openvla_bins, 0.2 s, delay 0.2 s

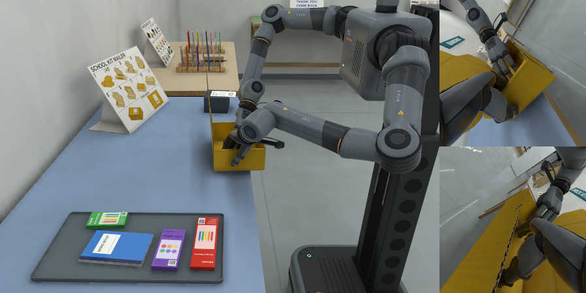R 64 1 1354, -38 85 37, -2 39 -92, 96, tips 18 -9 122, 29 108 123, 6 107 125, -18 107 121. L 45 46 1205, -35 80 48, 7 54 -84, 17, tips 17 -39 122, 26 -72 124, 6 -72 124, -15 -71 121. Base. Camera 1470, 0 -90 -44

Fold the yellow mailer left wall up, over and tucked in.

128 128 128 128 128 128 255 128 128 128 128 127 129 128 128 128 128 128 128 129 126 126 135 127 128 1 128 128 128 128 128 128 128 128 128 128 128 128 128 128 128
